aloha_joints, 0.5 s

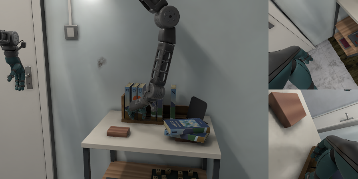R joints 3 51 -97 65 -105 -46 112, 153 -368 43, 52 -21 -83, 35 94 -1, 41, tips 15 19 124, 21 75 125, 4 74 126, -12 74 121. L joints -40 18 -6 127 12 -81 1, 171 242 246, -55 11 -83, -80 23 56, 96, tips 15 12 123, 21 -106 124, 4 -106 125, -13 -107 122. Torso joints 717. Base. Camera -1154 -115 507, 96 -17 -23, -18 -98 0
[-0.706, 0.315, -0.105, 2.209, 0.206, -1.408, 0.011, 1.00, 0.015, 0.012, 0.123, 0.021, -0.106, 0.124, 0.004, -0.106, 0.125, -0.013, -0.107, 0.122, 0.050, 0.896, -1.699, 1.137, -1.829, -0.801, 1.951, 0.43, 0.015, 0.019, 0.124, 0.021, 0.075, 0.125, 0.004, 0.074, 0.126, -0.012, 0.074, 0.121, 0.717, 0.000, 0.000, 0.000]

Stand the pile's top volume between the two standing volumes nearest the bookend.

[-0.705, 0.315, -0.106, 2.209, 0.205, -1.408, 0.011, 1.00, 0.015, 0.012, 0.123, 0.021, -0.106, 0.124, 0.004, -0.106, 0.125, -0.013, -0.107, 0.122, 0.014, 1.082, -1.700, 1.372, -1.810, -0.760, 1.741, 0.45, 0.015, 0.018, 0.124, 0.021, 0.076, 0.125, 0.004, 0.075, 0.125, -0.013, 0.077, 0.121, 0.717, 0.000, 0.000, 0.000]
